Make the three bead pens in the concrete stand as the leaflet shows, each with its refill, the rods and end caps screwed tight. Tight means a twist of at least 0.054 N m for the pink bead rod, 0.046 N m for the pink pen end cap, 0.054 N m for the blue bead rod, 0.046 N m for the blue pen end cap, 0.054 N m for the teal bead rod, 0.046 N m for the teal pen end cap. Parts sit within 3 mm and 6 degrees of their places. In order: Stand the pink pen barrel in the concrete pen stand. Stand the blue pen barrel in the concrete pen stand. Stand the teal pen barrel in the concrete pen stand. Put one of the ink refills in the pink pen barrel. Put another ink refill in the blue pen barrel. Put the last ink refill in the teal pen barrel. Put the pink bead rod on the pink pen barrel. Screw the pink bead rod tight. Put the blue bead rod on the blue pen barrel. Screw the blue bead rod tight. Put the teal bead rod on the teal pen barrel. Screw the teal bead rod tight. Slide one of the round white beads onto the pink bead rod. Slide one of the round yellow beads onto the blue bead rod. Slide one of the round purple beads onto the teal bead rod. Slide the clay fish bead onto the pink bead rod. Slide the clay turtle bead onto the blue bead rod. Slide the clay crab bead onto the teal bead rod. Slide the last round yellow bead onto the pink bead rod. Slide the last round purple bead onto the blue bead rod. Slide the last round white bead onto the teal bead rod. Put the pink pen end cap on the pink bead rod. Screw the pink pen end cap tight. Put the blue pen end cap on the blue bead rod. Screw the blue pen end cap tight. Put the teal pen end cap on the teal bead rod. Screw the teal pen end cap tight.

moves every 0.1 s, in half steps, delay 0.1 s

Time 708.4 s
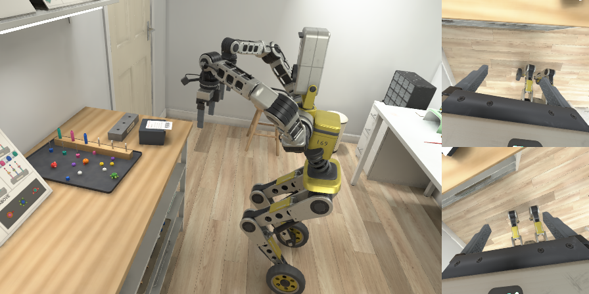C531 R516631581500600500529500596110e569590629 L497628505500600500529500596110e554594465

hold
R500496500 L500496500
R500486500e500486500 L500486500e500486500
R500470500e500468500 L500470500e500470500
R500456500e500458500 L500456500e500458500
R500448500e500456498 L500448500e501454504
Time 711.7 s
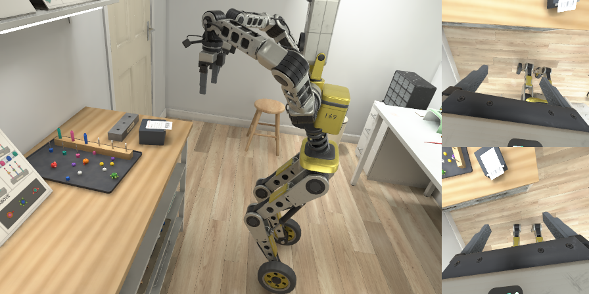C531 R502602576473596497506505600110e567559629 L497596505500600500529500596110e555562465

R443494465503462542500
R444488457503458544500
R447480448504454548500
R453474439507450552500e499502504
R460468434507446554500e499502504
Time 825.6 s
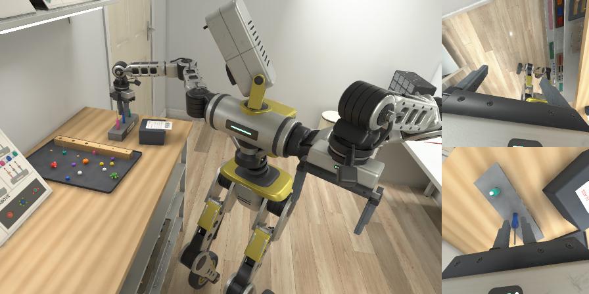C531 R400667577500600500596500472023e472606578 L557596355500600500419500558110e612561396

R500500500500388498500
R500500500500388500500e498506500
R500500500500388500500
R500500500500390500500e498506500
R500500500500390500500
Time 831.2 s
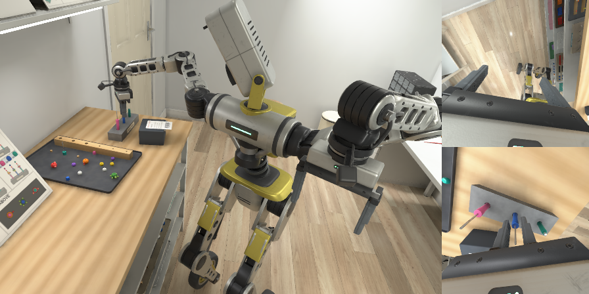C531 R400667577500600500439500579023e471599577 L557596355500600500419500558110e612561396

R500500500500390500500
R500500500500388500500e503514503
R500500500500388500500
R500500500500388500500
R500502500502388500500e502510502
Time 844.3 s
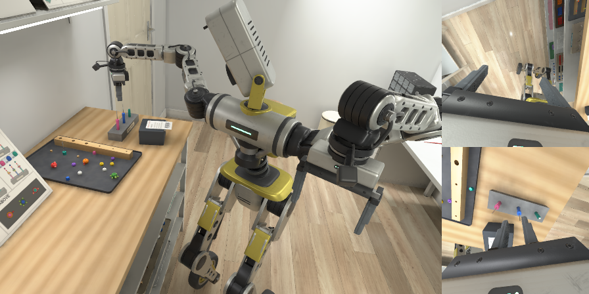C531 R395645569500600500452500587026e467591574 L557596355500600500419500558110e612561396

R467506454500462500500
R467506452500462500500
R468506452500462500500
R469506454500462500500e464516488
R469508456500462500500
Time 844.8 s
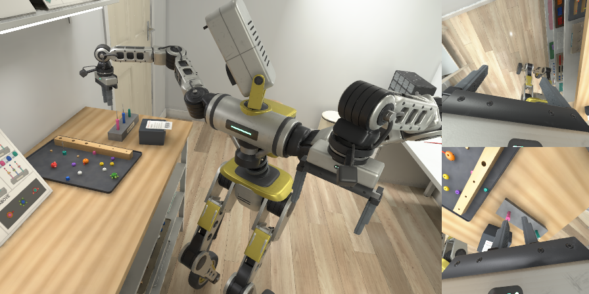C531 R387647558500600500427500568026e457593570 L557596355500600500419500558110e612561396

R467510456498462500500
R467510456500462500500
R469512456500462500500
R471514455500462500500
R472516457500462500500
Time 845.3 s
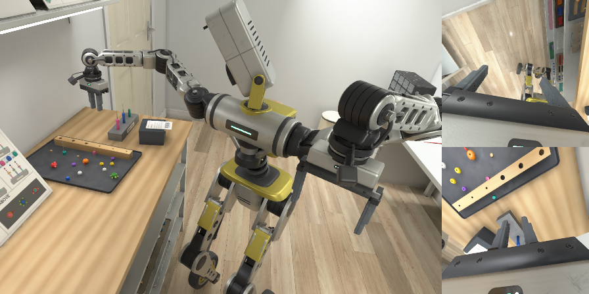C531 R379649546500600500408500538026e447597565 L557596355500600500419500558110e612561396

R470518458500462502500
R470520458500462502500
R470522458500462500500
R470524460500462500500
R472524459500462500500
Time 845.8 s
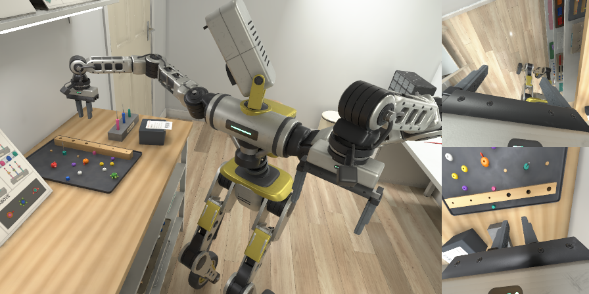C531 R371655535500600500400500503026e438601558 L557596355500600500419500558110e612561396

R472524459500462500500
R472526459500462500500
R470528460500462500500
R472528459498462500500
R472526459500462502500
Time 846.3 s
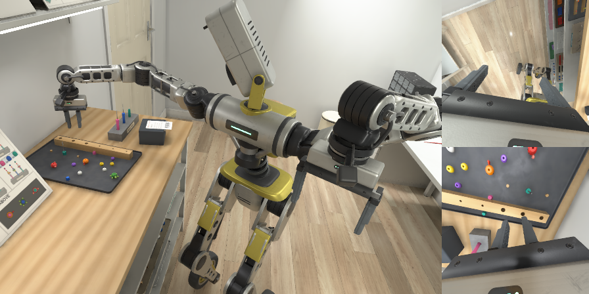C531 R364662524501600500405501468026e430608550 L557596355500600500419500558110e612561396

R472524459500462502500
R473524461500464500500
R478522468500470500500
R484516477500478500500
R491508486500488502500
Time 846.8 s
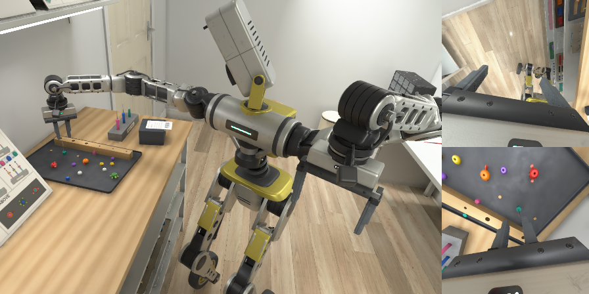C531 R357668514501600500420501440026e424615540 L557596355500600500419500558110e612561396

hold
R500500498500498500500
hold
hold
hold
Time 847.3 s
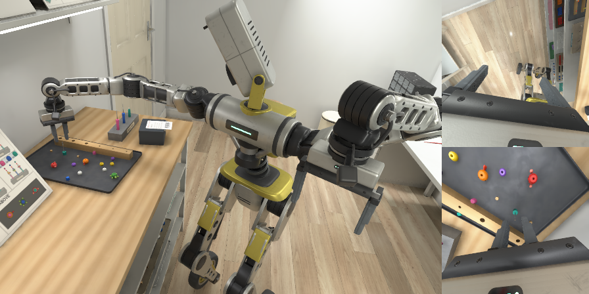C531 R356668513500600500422500437026e423615539 L557596355500600500419500558110e612561396

R500514502
R500526502
R500534502
R500538502
R500538500
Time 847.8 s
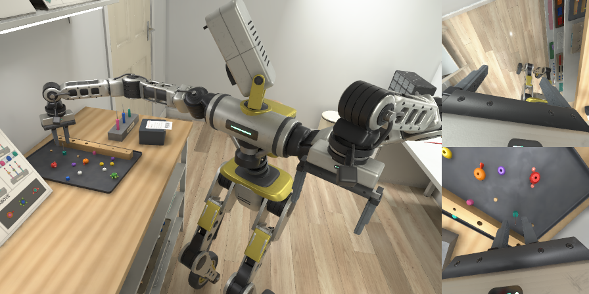C531 R356675513500600500422500437026e423616539 L557596355500600500419500558110e612561396

R500538500
R500534500
R500532500
R500526500
R502522500
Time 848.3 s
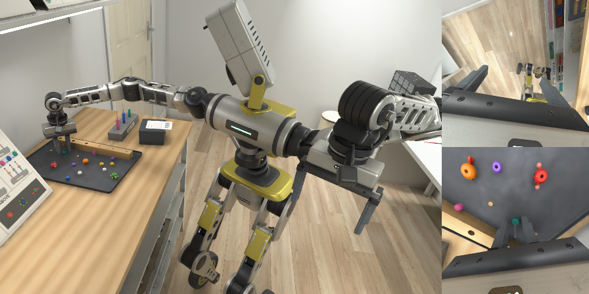C531 R356684513500600500422501437026e423618538 L557596355500600500419500558110e612561396

hold
R500504500
hold
hold
R500500500500500500482
hold
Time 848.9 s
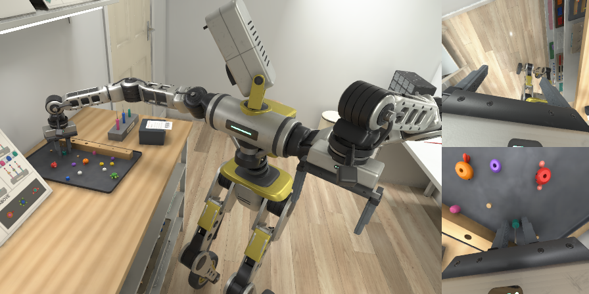C531 R356685513500600500422500437018e423619538 L557596355500600500419500558110e612561396

hold
hold
R500496500
R500480500
R500460502
R502444510500494500500
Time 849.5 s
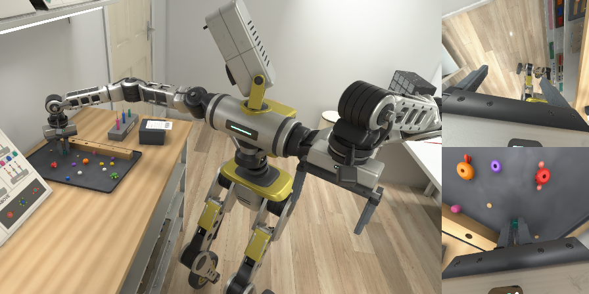C531 R356683513500600500422500437013e423617539 L557596355500600500419500558110e612561396

R507440521500486500500
R513456540500476500500
R517474556500468500500
R520484561500464500500
R521488563500462498500
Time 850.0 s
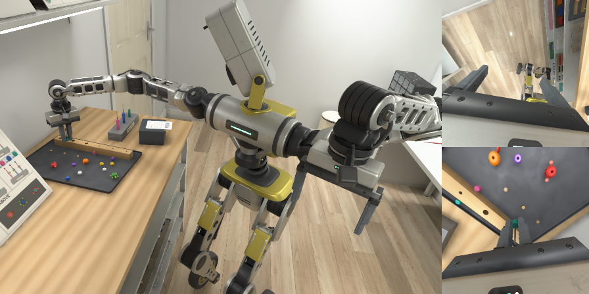C531 R360671524500600500439500421013e428610548 L557596355500600500419500558110e612561396

R521488563500462498500e526476535
R519488563500462500500
R519488563500462500500
R523488565500462500500
R523486563500462500500
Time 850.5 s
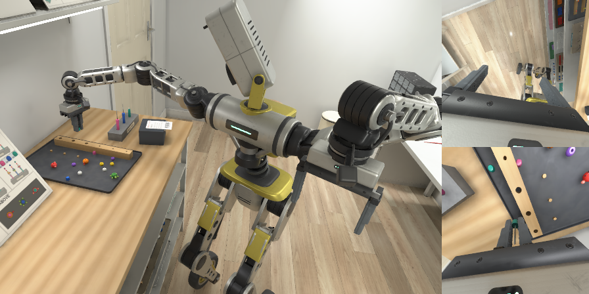C531 R365668540500600500467500406013e435603556 L557596355500600500419500558110e613561396

R524486562500462500500
R526488560500462498500
R527488557500462500500
R531488556500462500500
R533488556500462500500
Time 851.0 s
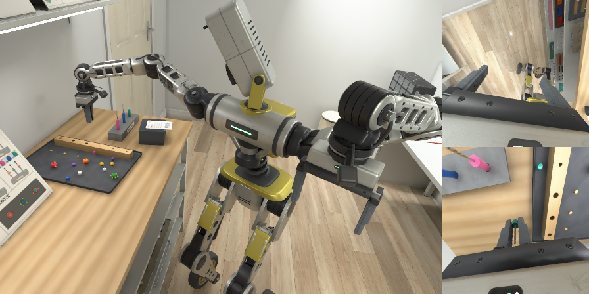C531 R372665556500600500502500400013e444597563 L557596355500600500419500558110e613561396

R535486556500462500500
R535488556500462500500e536494524
R537488553500462498500e540500524
R541488552500462498500e538496522
R543486552502462500500
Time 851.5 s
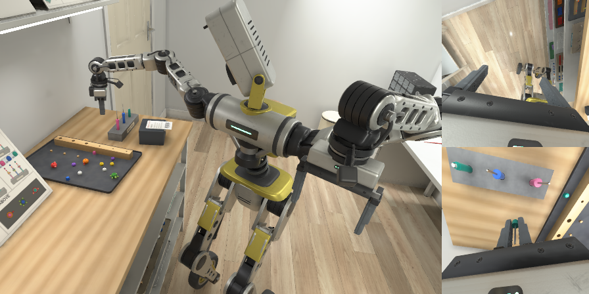C531 R381662570500600500536500407013e454595569 L557596355500600500419500558110e613561396

R542486550500462500500
R542488550500462500500
R544488549500462500500
R546488549500462500500
R544488549500462498500
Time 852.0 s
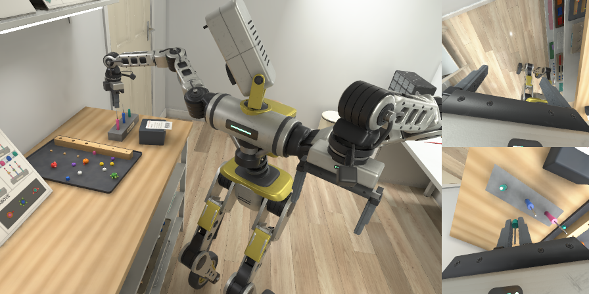C531 R393658584499600500566500425013e465593574 L557596355500600500419500558110e613561396

R542490548500464498500
R537492543500468500500
R525504529500478500500
R513516513502488500500
R503514503e505512503
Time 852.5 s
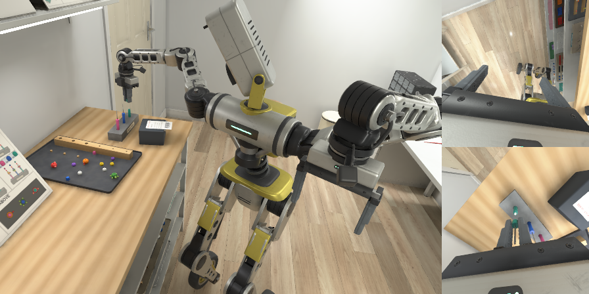C531 R402657594500600500584500445013e471594576 L557596355500600500419500558110e613561396

hold
R500500500
hold
hold
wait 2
R500510500
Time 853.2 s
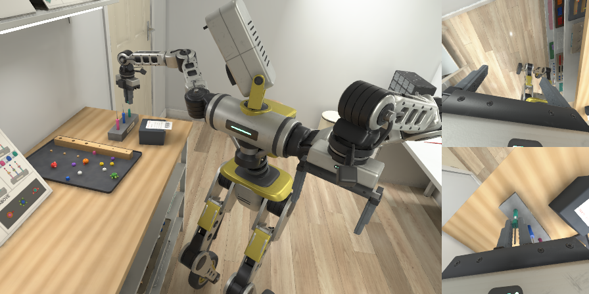C531 R402659594500600501584500446013e472595576 L557596355500600500419500558110e612562396

R498522498
R498528498
R500526498
R500520498
R500516500
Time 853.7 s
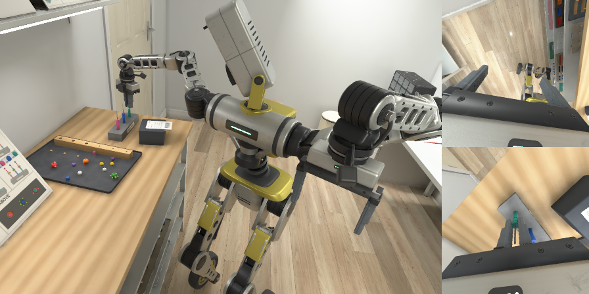C531 R402665594500600501584500446013e471597576 L557596355500600500419500558110e612562396

R500512500
R500510500
hold
hold
R500500500
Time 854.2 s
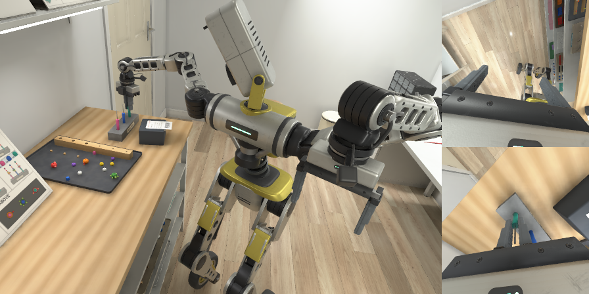C531 R402667594500600501584500446013e471598576 L557596355500600500419500558110e612562396

hold
R500502500500502500500
R500504502498516500500
R500508502500536500500
R500510502500566500500
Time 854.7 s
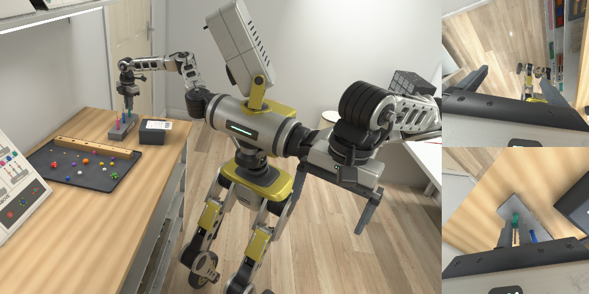C531 R402667594500600500577500436013e470598576 L557596355500600500419500558110e612561396

R500508502500592500500e496494499
R500508502500606500500e498494498
R500508502500610500500
R500508502500610500500
R498508502500608498500
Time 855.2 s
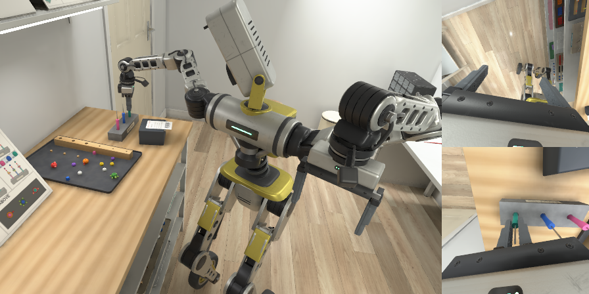C531 R402667594499600500495500400013e470595575 L557597355500600500419500558110e613561396

R498508502500608498500
R500508500502610500500e495488495
R500508500502610500500
R500508502500608500500
R500508502500608500500
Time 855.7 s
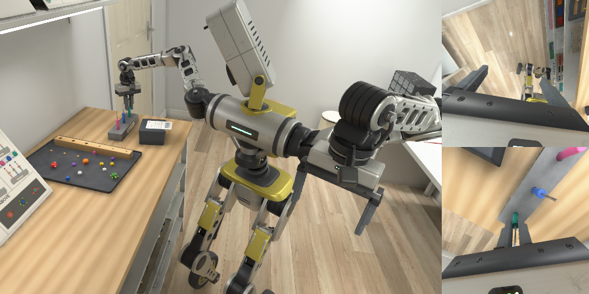C531 R402667594499600500414499449013e468590574 L557596355500600500419500558110e612562396

R500508500500610498500
R500508500500610498500e488484491
R500508500500608500500e488484491
R500508500500608500500e487484489
R500508500500610500500e485484487
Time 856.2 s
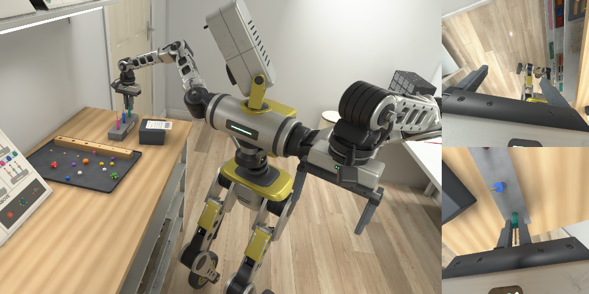C531 R402667594499600500410500544013e465585571 L557597355500600500419500558110e613562396

R498508500500610498500e482484486
R498508500500608498500e482484486
R498508500500608500500e482482484
R500508500502602500500e484484483
R500508500502566500500e489490488
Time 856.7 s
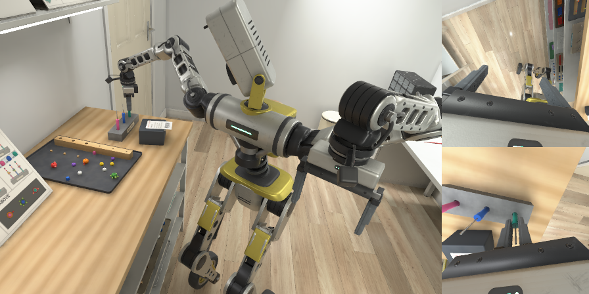C531 R402667594500600500486500599013e460580567 L557597355500600500419500558110e613561396

hold
R498508502500504500500
hold
hold
R500504500500484500510
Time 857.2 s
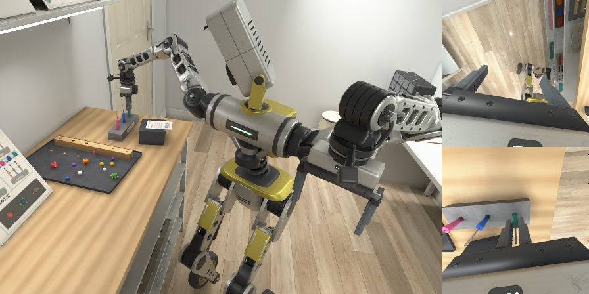C531 R402667594500600500497500600013e460580566 L557596355500600500419500558110e612561396

R500500500500462500500
R500498500500432502500
R500496500502406502500
R500498500502392500500
R500500500500388500500e517524519
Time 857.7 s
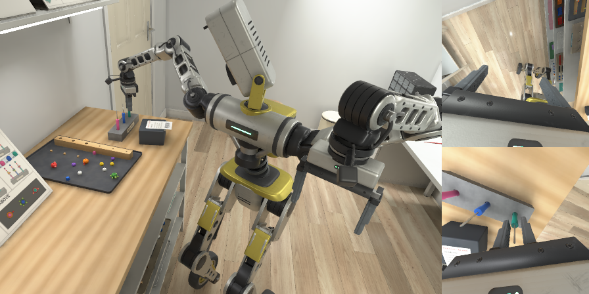C531 R402667594500600500435500576023e463582569 L557596355500600500419500558110e612561396

R500502502500388500500
R500500502500390500500
R500500500500390500500
R500500500500388500500e513522513
R500500500500388500500
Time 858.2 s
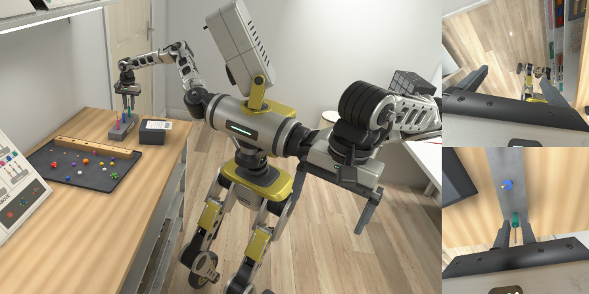C531 R402667594500600500401500485023e467588572 L557596355500600500419500558110e612561396

R500500500500390500500
R500500500500390500500e509522510
R500500500500388500500
R500502500500388500500
R500502500500390500500
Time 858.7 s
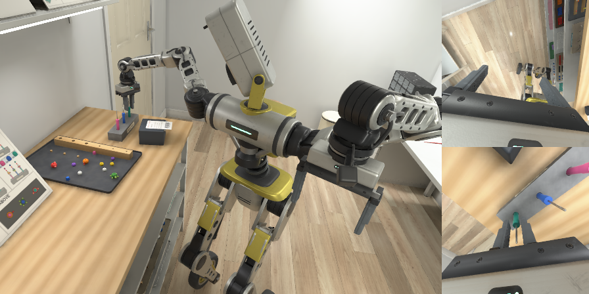C531 R402667594500600500462500408023e469593575 L557596355500600500419500558110e613561396

R500500500500390500500e508518506
R500500500500388500500
R500500500500388500500
R500500500500388500500
R500500500500390500500e505518505
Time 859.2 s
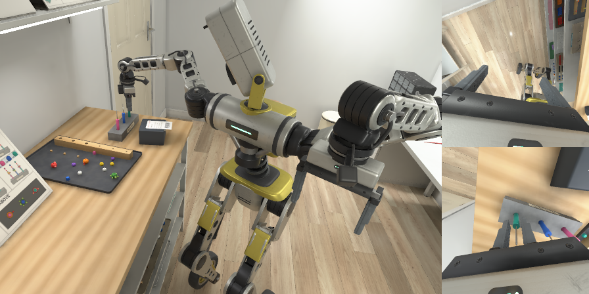C531 R402667594500600500559500419023e470597576 L557596355500600500419500558110e613561396

R500500500500390500500
R500500500500388500500
R500500500500388500500
R500500500500390500500e503516503
R500500500500390500500
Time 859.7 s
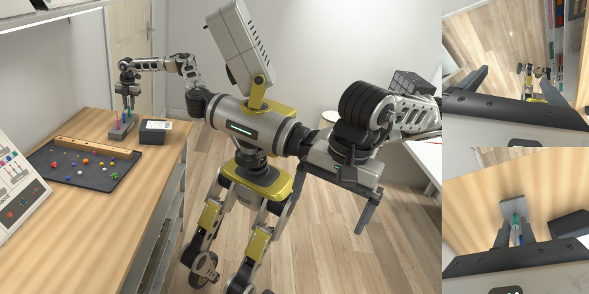C531 R402667594500600500600500507023e471601577 L557596355500600500419500558110e613561396

R500500500500388500500
R500500500500388500500
R500500500500388500500e500512502
R500500500500396500500
R500500500500434500500
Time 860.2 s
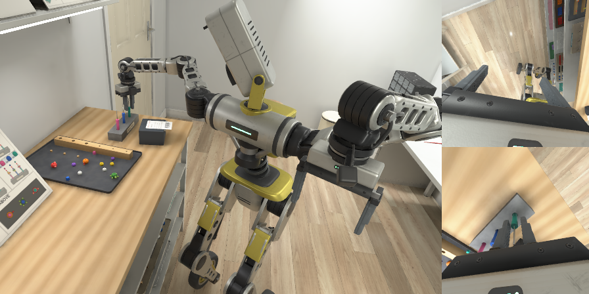C531 R402667594499600500542501591023e472603578 L557596355500600500419500558110e612562396

R500500500
hold
hold
R500500500500500500487
hold
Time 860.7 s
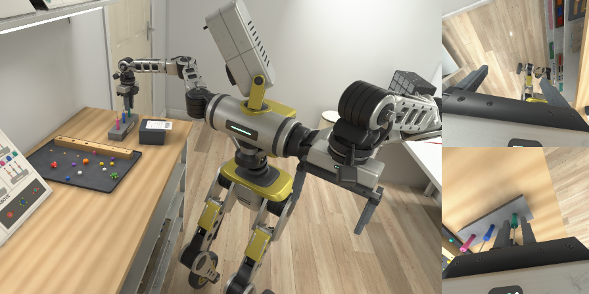C531 R402667594500600500537500593013e472603578 L557596355500600500419500558110e612562396

hold
hold
R500502500502510500496
R500506500502524500500
R500508500500550500500
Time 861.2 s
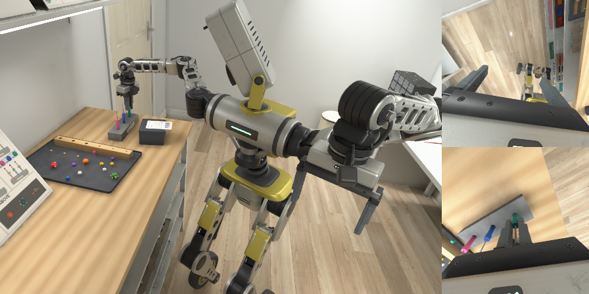C531 R402667594500600500545500589013e472603577 L557596355500600500419500558110e612562396

R500508500500582500500e498502500
R498508500500604498500
R498508500500612500500
R500508502500612500500
R502508502500612500500e498492498
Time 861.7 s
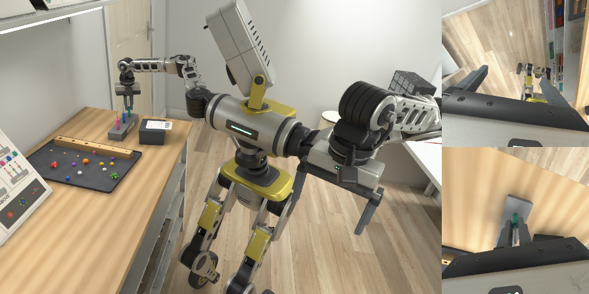C531 R402667594500600500598500522013e471601577 L557596355500600500419500558110e613561396

R500508500500612500500e498494498
R500508500500612500500e498494498
R500508500500612500500e498492498
R500508500500614500500
R498508500500614500500
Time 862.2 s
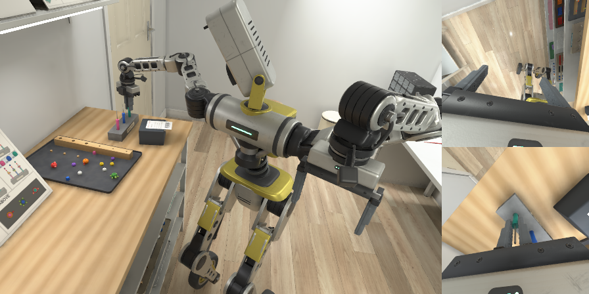C531 R402667594500600500569500428013e470598576 L557596355500600500419500558110e613561396

R498508500500612500500
R498508500500612500500e499492496
R498508500500612502500
R498508500500612500500
R500508502500612500500
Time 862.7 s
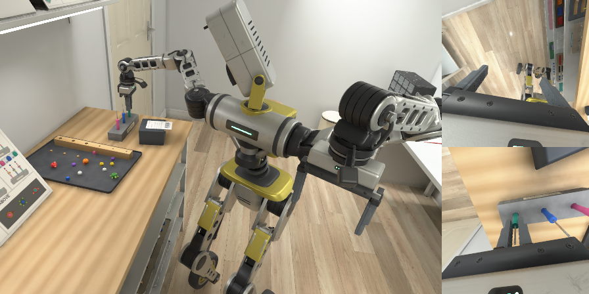C531 R402667594500600500465500406013e469595575 L557596355500600500419500558110e612561396

R500506502502612500500
R500506502502612500500e492484494
R500506500500612500500
R500506500500612500500
R500506502500612498500e488484491
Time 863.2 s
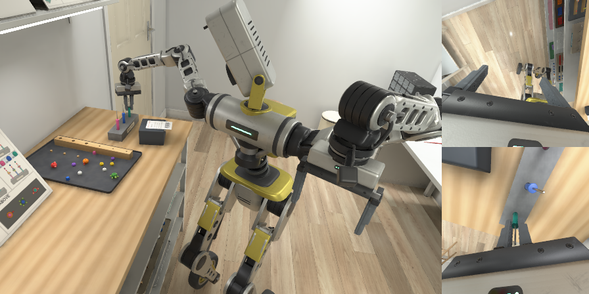C531 R402667594499600500404499471013e467589573 L557596355500600500419500558110e612561396

R500506502500612498500
R500506500500612500500
R500506500502612500500e487482489
R500506500502612500500
R498506502500614500500
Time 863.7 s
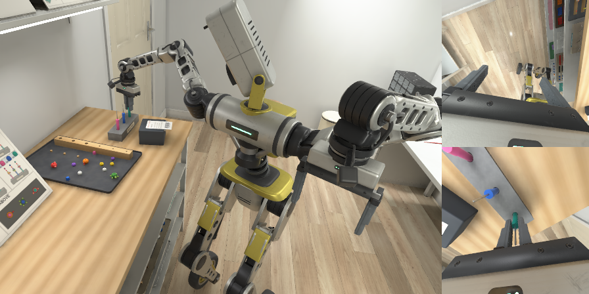C531 R402667594500600500425500566013e464584570 L557596355500600500419500558110e613561396

R498506502500614500500
R498506500500612500500e482486486
R500506500500588500500
R500506500500544500500
hold
